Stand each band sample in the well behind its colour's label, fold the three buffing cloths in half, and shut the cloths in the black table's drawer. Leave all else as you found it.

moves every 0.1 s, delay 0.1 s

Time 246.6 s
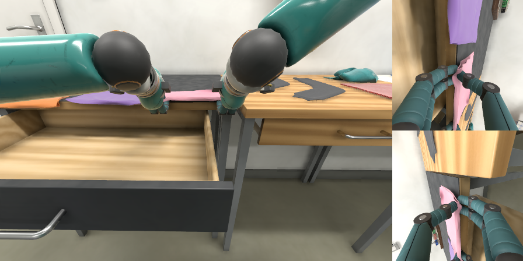C529 R522534360501550587500587450000t500493643i512508644m488509645e576457303 L475535359501549587500413549000t500506643i512493645m488494645e404507284 E500529

Rt500509496i500494498m500492497
Ri500493498m500491497
Rt500510495i500492497m500490496
Rt500511495
Rt500507497i500495498m500493497
R500499500t500504499i500497499m500496499 L499501499499499500500
R500497499499499500500t500501500i500500501m500498500 L500499499498499500500
R499492499498499500500i500499500 L500494498497500500500
R499486498497500501500t500503499i500498499m500496499 L501488497496500501500
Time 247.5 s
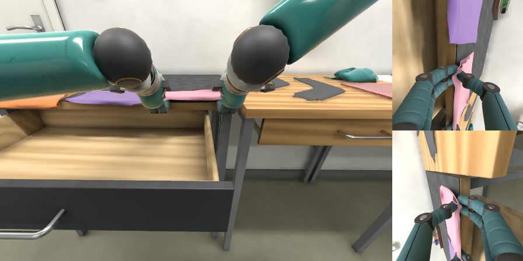C529 R522534360500551586501586449000t500493644i512508646m488509646e577456302 L475534359500550586500414550000t500505643i512494645m488494645e404507284 E500529

R499481495496500501500t500504498i500497498m500495498e504480496 L501481496495499501500
R499479493494500500500t500505498i500496498m500494498 L501479493494499500500
R500478491493500499500t500506498 L500478492493500500500
R500480489493500499500t500507497i500495498m500494497 L500479490493500500500
R500479489493500500500i500494498m500493497 L500478489493500500500
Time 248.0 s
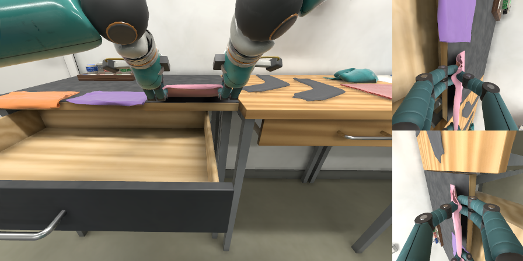C528 R520519353499559581501581441000t500493644i512508645m488508646e579442297 L474520352499559580500420559000t500505643i512494645m488494645e404497284 E500529

R501481487493500500500t500508497m500492497e505477492 L500481487492500500500e500493505
R500482485492500499500t500509496i500493497m500492497 L499481486492500500500e501489506
R499483484492500499500i500492497m500491497 L498483484492500500500
R496485484492500500500t500511495i500491496m500490496 L495484484492500500500
R492489484491500500500t500511494m500489495 L491490484491500500500
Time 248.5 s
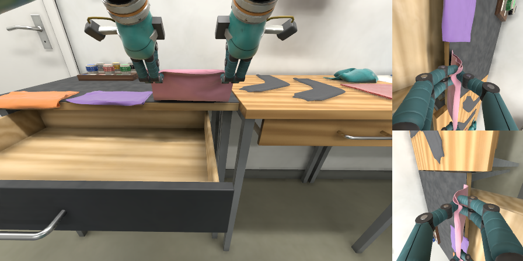C528 R520509345499570572501572430000t500494644i512508646m488508646e581430293 L474510344499570571500429570000t500505643i512494645m488494645e404491287 E500529

R487494486491500499500t500512494i500490496 L486494487492500500500
R481500491494500499500t500513493i500489495m500488494 L481500492494499500500
R478504495496500500500t500514493e479498505 L478504495495499500500
R478506496496500500500i500488494m500487494 L477505497496500500500
R478507497496500500500t500515492i500487494m500487494 L477507498496500500500
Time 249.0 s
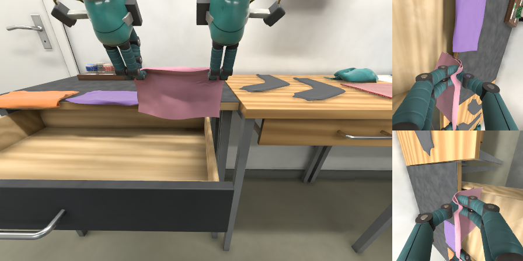C529 R512512343500578563500563422000t500494644i512507646m488508646e576430296 L466513342500579562500438579000t500505643i512494645m488494645e399492289 E500529

R479509499496500500500m500486494 L479509499496500500500
R482514501496500500500t500516491i500486494 L481514501496500500500
R484517502497500500500t500517490i500486493m500485493 L483516503497500500500
R487519503497500500500t500518490i500485493m500484493 L486519504498500500500
R489519505t500519489i500484492m500484492 L488520504498500500500
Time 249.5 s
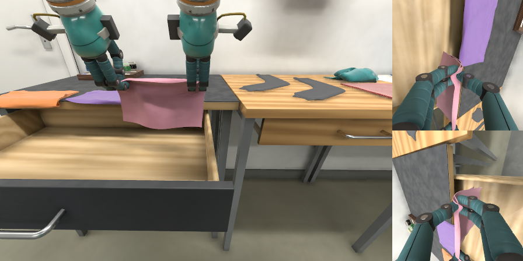C529 R501519343500582557500557418000t500494644i512507646m488507646e566435300 L455520342500582557500443582000t500505643i512494645m488494645e390492282 E500529

R492519505498500500500m500483492e489513505 L491520505498500500500
R494518505t500520488e491509504 L493518505498500500500
R496515504499500501500i500483491m500482491 L496514504
R498510503499500500500t500521487i500482491 L497509503499500500500
R499504502t500522486m500481490 L499504502
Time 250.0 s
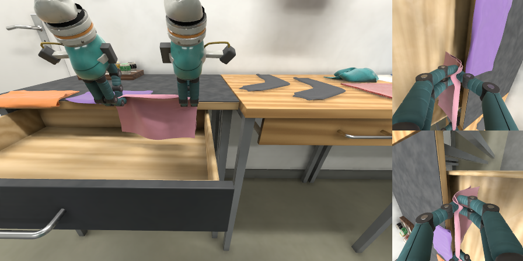C529 R498528345500584555500555416000t500495643i512507645m488507646e560441302 L451529345500584554500446584000t500505643i512494645m488494645e387495278 E500529

Ri500481490
Rt500523486i500480490m500480490
L500500500
hold
hold
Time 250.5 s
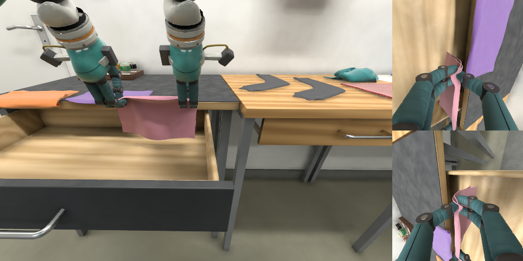C529 R497529346500584555500555416000t500495643i512507645m488507646e559442302 L451530345500584554500446584000t500505643i512494645m488494645e387495278 E500529

hold
hold
hold
hold
hold
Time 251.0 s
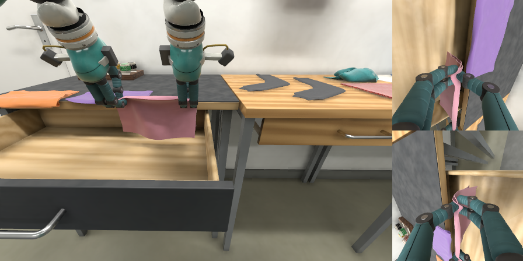C529 R497529346500584555500555416000t500495643i512507645m488507646e559442302 L451530345500584554500446584000t500505643i512494645m488494645e387495278 E500529

hold
hold
hold
hold
hold
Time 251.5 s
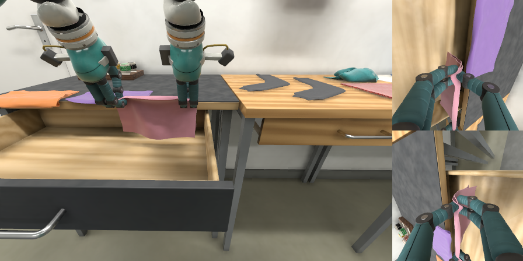C529 R497529346500584555500555416000t500495643i512507645m488507646e559442302 L451530345500584554500446584000t500505643i512494645m488494645e387495278 E500529

hold
hold
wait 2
R500501502 L500501501
R500502504 L500503502
R500504506499500500500 L500506504
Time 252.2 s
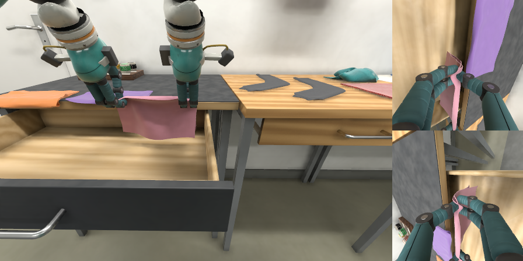C529 R497529346500584555500555416000t500495643i512507645m488507646e559442302 L451530345500584554500446584000t500505643i512494645m488494645e387495278 E500529

R500505509 L499509505499500500500
R500508510499500501500 L500511504
R500510510 L500513502499500500500
R500513505499500500500 L500514500499500500500
R500514500498500500500 L500514497498500500500
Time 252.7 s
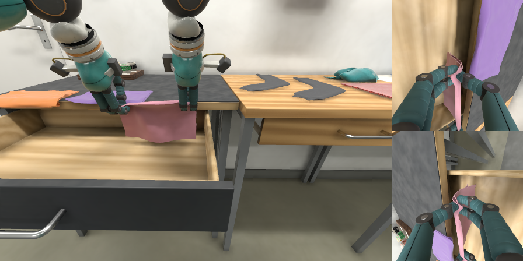C529 R497534351500585553500553415000t500495643i512507645m488507646e559446303 L451536347500585552500448585000t500505643i512494645m488494645e388497278 E500529

R500514496498500500500 L500513494498500500500
R500513493498500500500 L500511492498500500500
R500511490497500500500 L500510490497500500500
R500510489497500500500 L499510489497500500500
R500510488497500500500e498502500 L500510489497500500500
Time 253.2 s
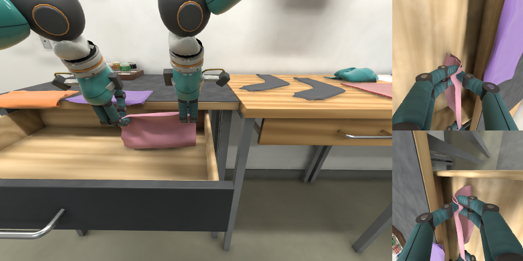C529 R497541347500587549500549413000t500495643i512507645m488507646e558450304 L451542343500587549500451587000t500505643i512494645m488494645e388499277 E500529

R501510488 L500509490497500500500
R500509489498500500500 L500509490497500500500
R500511488497500500500 L500511489497500500500
R500509488497500500500 L500509490498500500500
R501509488497500500500 L500509490497500500500
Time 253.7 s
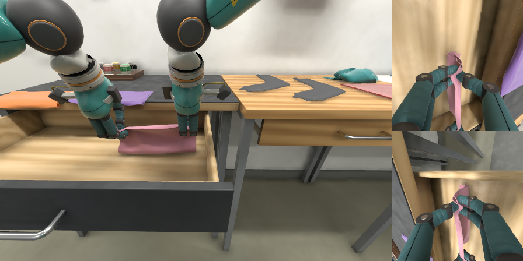C528 R496543337499590545501545410000t500495643i512507645m488507646e557449302 L450544333499590544499456590000t500505643i512494645m488494645e386498270 E500529

R501509489497500500500 L500510489497500500500
R500510488497500500500 L500510489497500500500
R500510488497500500500 L499510490497500500500e499507495
R500510489497500500500 L499510490497500500500
R501510489496500500500e497503500 L500510490497500500500
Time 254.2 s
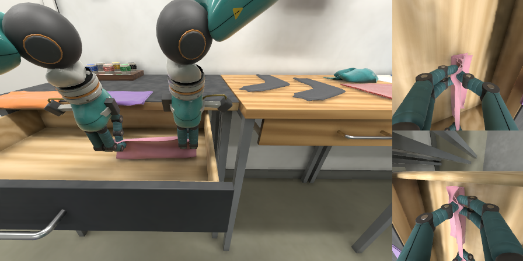C529 R497552334499592540500540408000t500495643i512507646m488507646e558456305 L451554331500592539500461592000t500505643i512494645m488494645e386504272 E500529

R501510488497500500500e497503500 L500509490497500500500
R500510488497500500500 L500509489497500500500
R501510488496500500500 L500510489497500500500
R500508489497500500500 L500509490497500500500
R501509488497500500500 L500509489496500500500
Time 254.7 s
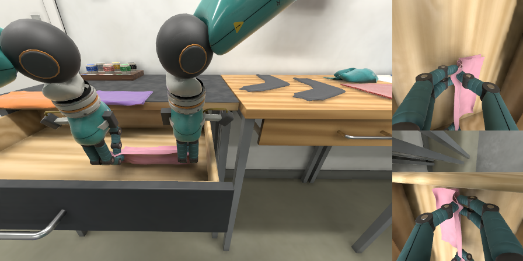C529 R497557328499594534500534406000t500495643i512507646m488507646e557459305 L451559325500594534500466594000t500505643i512494645m488494645e386506270 E500529

R501509487496500500500 L500508488496500500500
R500508488496500500500 L500508488496500500500
R500507489496500499500 L500507489496500500500
R500506490496500499500 L500505491497500500500
R500504493 L499503494498500500500
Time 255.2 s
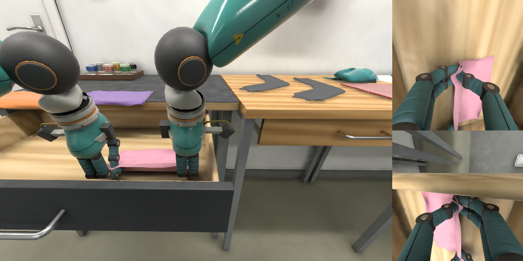C529 R497562321500596528500528404000t500495643i512507646m488507646e557462305 L451563319500596527500473596000t500505643i512494645m488494645e386507268 E500529

R500502495499500500500 L499502496
hold
hold
R501500500 L500500500
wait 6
R500500499 L499500499
R500499498t500517490i500485493m500485493 L499499498t500484490i500513494m500514493
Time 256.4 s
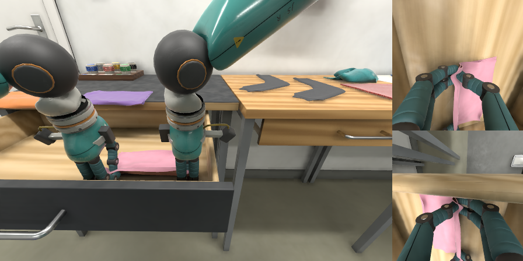C529 R497563319500597526500526403000t500495643i512507646m488507646e557463305 L451564318500597526500474597000t500505643i512494645m488494645e385508268 E500529

R500499498t500504498i500496498m500496498 L500499498t500497498i500503499m500503498
R500499498t500493502i500505501m500505501 L500499498t500508502i500494502m500494501
R501498498t500488502i500509501m500509501 L500498497t500512503i500490502m500490502
R500497498t500490502i500507501 L500497497t500511503
R500497498t500490501i500508501m500509501 L500497498t500510501i500492501m500492501
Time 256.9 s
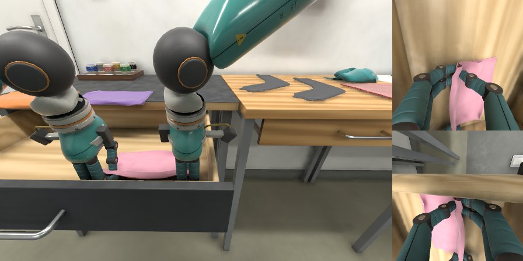C529 R498562318500597526500526403008t500487645i512512646m488512646e557463305 L451563316500597526500474597008t500513645i512488646m488488646e385507267 E500529

R500496497t500496500i500504500m500504500 L500496498t500504500i500496500m500496500
R500494498t500497500i500504500m500504500 L500495498t500503500i500497500m500497500
R500493499 L500493499t500501500m500498500
R500492500t500499500e500491500 L500491499
R500489500 L500489500
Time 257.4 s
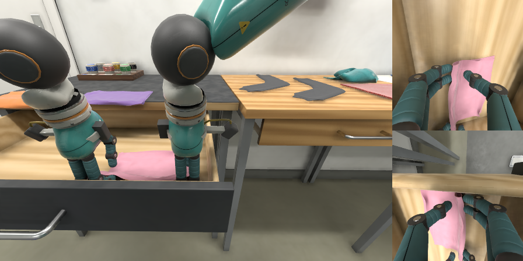C529 R497559317500597526500526403021t500481646i512518647m488519647e557461305 L451560315500597526500474597021t500520646i512482647m488481647e384506267 E500529

R500485500 L500486501
R500482501t500498500i500502500m500502500 L500482502t500502500i500498500m500498500
R500480503 L500479503
R501477505t500496500i500504500m500503500 L500476504t500503500i500496500m500497500
R501473506e506480497 L500474506t500503500m500497500
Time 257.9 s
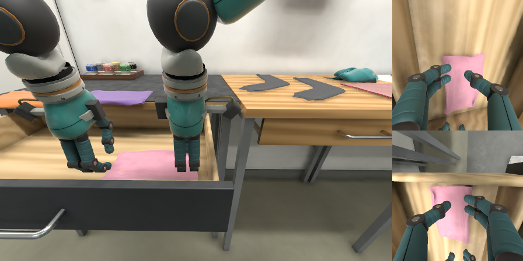C529 R497550318500597526500526403025t500479646i512520647m488521647e559454305 L451550316500597526500474597024t500521646i512480647m488480647e384503270 E500529

R500472507t500497500i500503500m500503500e504478496 L500472508t500503500i500497500m500497500
R500473509 L500472509e503490510
R500476510 L500476509
R500481509 L500481509
R500484508 L500484508
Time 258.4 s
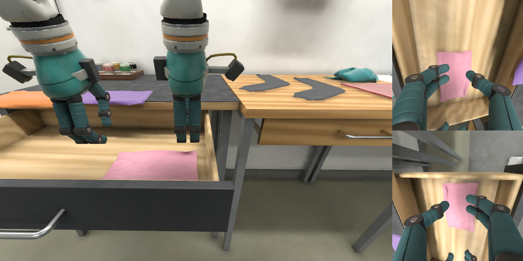C529 R497535323500597526500526403031t500475646i512523647m488524647e562445303 L451536321500597526500474597031t500525646i512477647m488476647e385497275 E500529

R500492504 L500492504
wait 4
L500500500
hold
hold
hold
B500501500
B500504500
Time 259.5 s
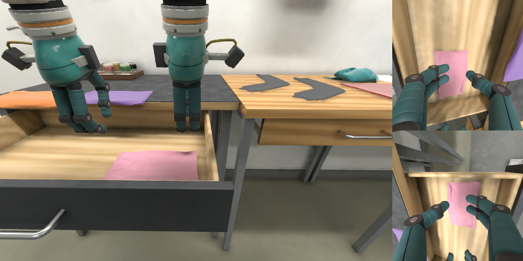C529 R498532324500597526500526403032t500475646i512524647m488524647e563443302 L451533322500597526500474597031t500525646i512476647m488476647e385495277 E500529

B500508500
B500513500
B500517500
B500521500
B500524499
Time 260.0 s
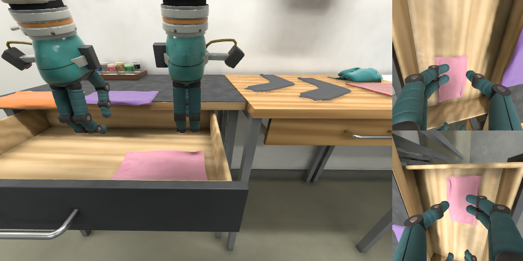C529 R498534327500597526500526403032t500475646i512524647m488524647e565444306 L452534326500597526500474597031t500525646i512476647m488476647e387496280 E500529

B500528499
B500531500
B500533500
B500535500
B500536500
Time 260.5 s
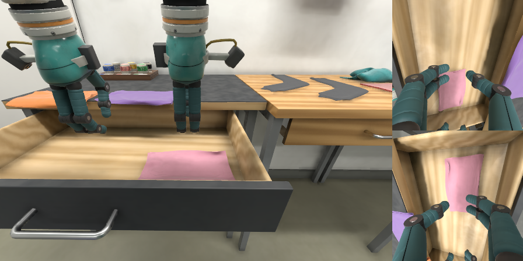C528 R497530323500597526500526403032t500475646i512524647m488524647e565441302 L451531321500597526499474597031t500525646i512476647m488476647e387493275 E500529

B500537500
B500537499
B500537499
B500536500
B500535500
